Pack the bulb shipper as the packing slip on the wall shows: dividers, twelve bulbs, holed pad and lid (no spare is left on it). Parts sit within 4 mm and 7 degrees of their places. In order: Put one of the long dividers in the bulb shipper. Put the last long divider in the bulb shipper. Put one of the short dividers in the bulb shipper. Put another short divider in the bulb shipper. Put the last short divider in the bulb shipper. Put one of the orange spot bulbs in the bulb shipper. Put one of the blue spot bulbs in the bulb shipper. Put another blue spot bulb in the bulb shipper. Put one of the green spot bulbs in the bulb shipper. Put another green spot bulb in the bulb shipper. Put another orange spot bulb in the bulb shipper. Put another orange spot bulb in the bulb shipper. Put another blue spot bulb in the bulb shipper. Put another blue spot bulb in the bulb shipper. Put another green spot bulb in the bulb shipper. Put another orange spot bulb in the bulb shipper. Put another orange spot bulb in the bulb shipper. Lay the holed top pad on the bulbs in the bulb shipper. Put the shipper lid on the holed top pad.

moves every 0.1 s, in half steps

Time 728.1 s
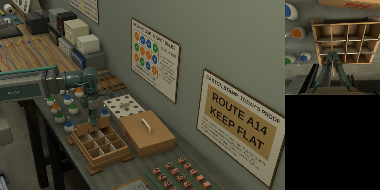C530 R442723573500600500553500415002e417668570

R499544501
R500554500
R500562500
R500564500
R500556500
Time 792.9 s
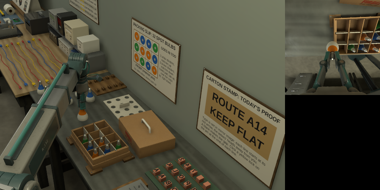C530 R430710584499600500553501415013e425657560

R588502404
R579502415
R560502434
R542502454
R525500474
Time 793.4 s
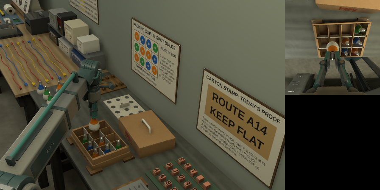C530 R444710568499600500553501415013e437658545

hold
hold
hold
hold
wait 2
R500512500
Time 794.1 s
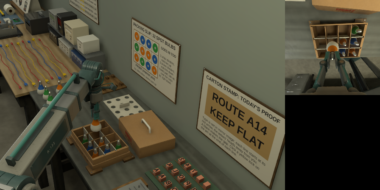C530 R446710567500600500553500415013e438658543

R500528500
R500558500
R500582500
R500600500
R500600500
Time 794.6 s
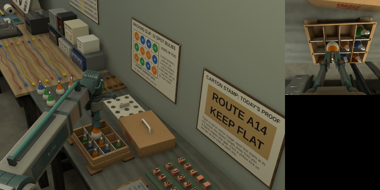C530 R446723567500600500553500415013e438667543

R500582500
R500560498
R500534498
R500516500500500500515
R500506500
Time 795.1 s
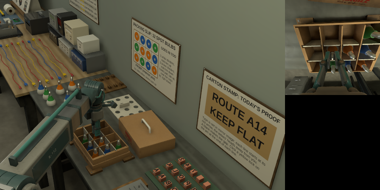C530 R446733567500600500553500415015e438677543

hold
hold
hold
hold
R500488500
R500474500
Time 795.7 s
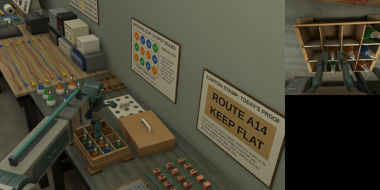C530 R446732567500600500553500415028e438677543

R499448504
R496430517
R490426548
R483438583
R477460614
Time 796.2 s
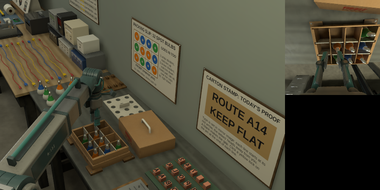C530 R444720574500600500553500415028e437667548

R471482631500500500508
R470494637
R470500639
R470502639
R470504639
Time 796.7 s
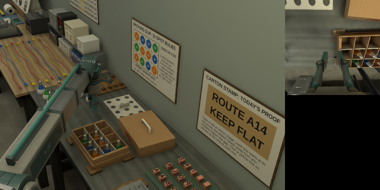C530 R439719601500600500553500415028e434664574

R468504639
R470504639
R468504639
R470504639
R470504639
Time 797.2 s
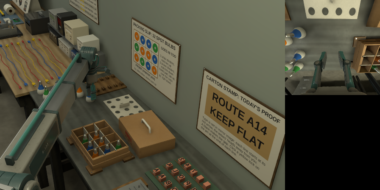C530 R433720628500600500553500415036e429665601

R470504639
R470504637
R470504637
R471502629
R475502614
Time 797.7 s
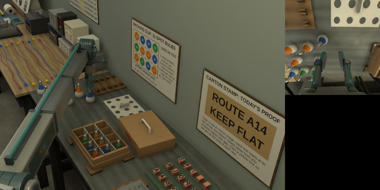C530 R427721655500600500553500415036e424665628

R481502587
R488502562
R491502536
hold
hold
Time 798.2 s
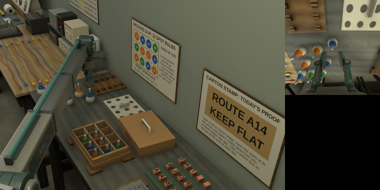C530 R425721665500600500553500415036e422665640

hold
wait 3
R502512500
R502526500
R502548500
R502564500
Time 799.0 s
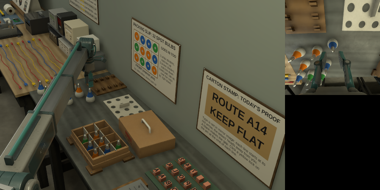C530 R425725665500600500553500415036e422668640

R502564500
R502552500500500500464
R500534500
R500518500
hold
